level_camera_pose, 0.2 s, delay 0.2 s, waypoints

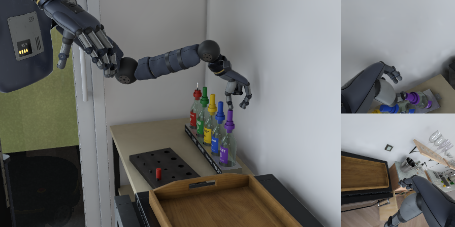R -168 254 912, 0 100 0, 93 0 -36, 96, tips 15 -12 123, 21 106 124, 4 106 125, -13 107 122, -28 104 102. L 228 561 1520, 0 100 0, -94 0 -33, 29, tips 15 -25 125, 23 -69 125, 6 -68 125, -10 -40 66, -22 -39 59. Base. Camera 819, 0 36 93, 100 0 0
R458563478500600500593500464096t500500500i500500500m500500500r500500500l500500500 L557640630500600500406500467029t500500500i500500500m500500500r500500500l500500500 B500500500

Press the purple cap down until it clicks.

L556643630500600501406500467029m500500501l500500499
